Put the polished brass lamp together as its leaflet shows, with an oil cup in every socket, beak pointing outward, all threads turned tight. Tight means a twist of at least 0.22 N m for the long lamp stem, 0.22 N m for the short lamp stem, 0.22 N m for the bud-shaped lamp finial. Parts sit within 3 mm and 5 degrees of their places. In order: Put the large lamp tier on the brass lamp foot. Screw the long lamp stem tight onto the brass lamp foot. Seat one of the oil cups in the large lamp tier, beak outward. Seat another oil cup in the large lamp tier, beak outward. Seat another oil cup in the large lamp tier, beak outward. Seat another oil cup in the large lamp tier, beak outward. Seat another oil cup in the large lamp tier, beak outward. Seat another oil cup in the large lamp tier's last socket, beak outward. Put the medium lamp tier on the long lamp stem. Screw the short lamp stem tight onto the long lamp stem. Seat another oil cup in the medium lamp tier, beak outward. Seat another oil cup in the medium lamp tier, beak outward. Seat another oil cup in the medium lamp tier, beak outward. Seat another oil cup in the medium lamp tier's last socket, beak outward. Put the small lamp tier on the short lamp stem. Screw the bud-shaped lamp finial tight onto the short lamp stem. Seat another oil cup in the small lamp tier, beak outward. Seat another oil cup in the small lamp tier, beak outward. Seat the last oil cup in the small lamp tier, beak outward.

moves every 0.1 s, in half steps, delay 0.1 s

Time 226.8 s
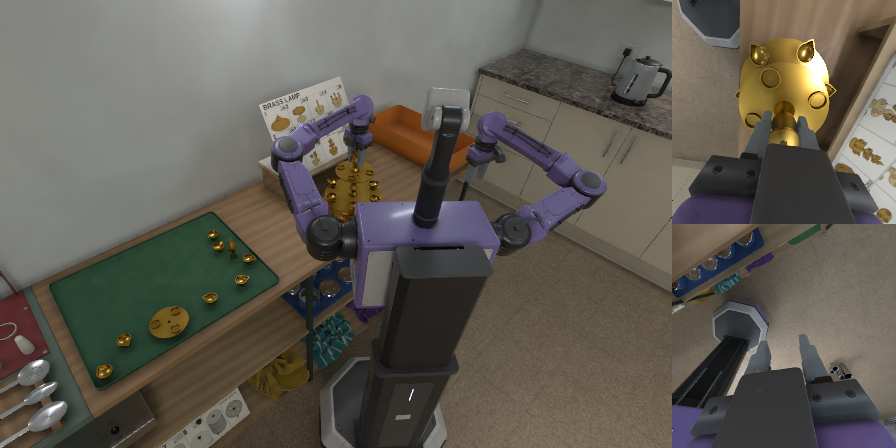C541 R631702542500600499588500548042e684663479 L525701560500600500431500572035e469656499

hold
hold
hold
Le502494498
Le505472492
Le513446483
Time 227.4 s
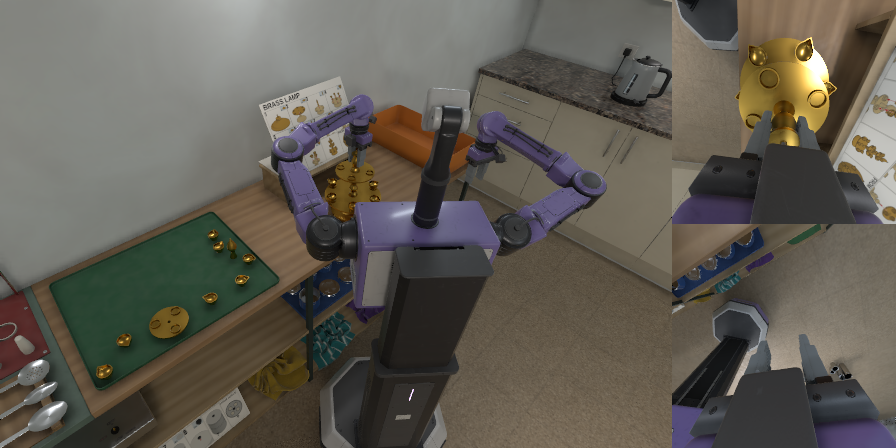C541 R631702542500600499588500548042e684663479 L525701561500600500433500574035e469656499

Le521432478
Le526428476
Le532428474
Le538430473
Le546432473
